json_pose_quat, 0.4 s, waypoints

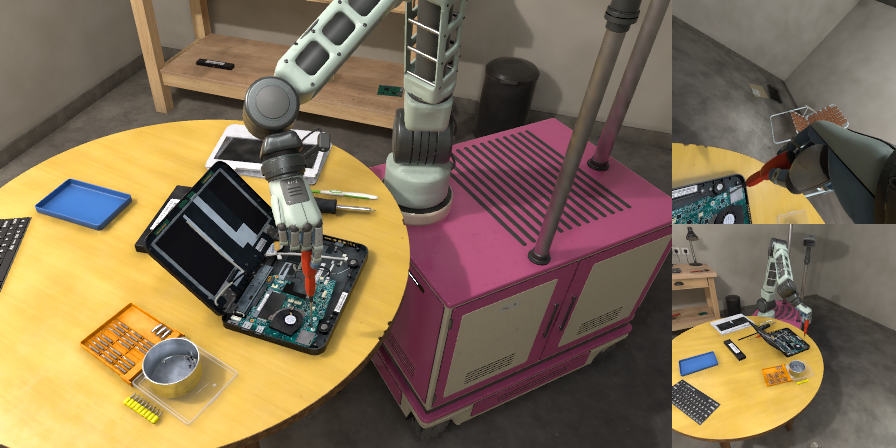R 701 299 943, 5 12 -99, 4 99 12, 2, tips 15 33 104, 16 62 108, 4 33 52, -8 32 49, -18 32 45. Camera 917 862 1523, -32 -68 -66, -91 42 0
{"arm": {"position": [0.701, 0.299, 0.943], "rotation": [0.023, 0.021, 0.998, 0.060], "gripper": 0.002, "thumb": [0.015, 0.033, 0.104], "index": [0.016, 0.062, 0.108], "middle": [0.004, 0.033, 0.052], "ring": [-0.008, 0.032, 0.049], "little": [-0.018, 0.032, 0.045]}}

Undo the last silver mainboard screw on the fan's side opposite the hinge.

{"arm": {"position": [0.705, 0.301, 0.941], "rotation": [0.009, -0.166, 0.984, 0.061], "gripper": 0.000, "thumb": [0.015, 0.045, 0.099], "index": [0.016, 0.050, 0.106], "middle": [0.004, 0.035, 0.055], "ring": [-0.008, 0.032, 0.050], "little": [-0.017, 0.032, 0.045]}}
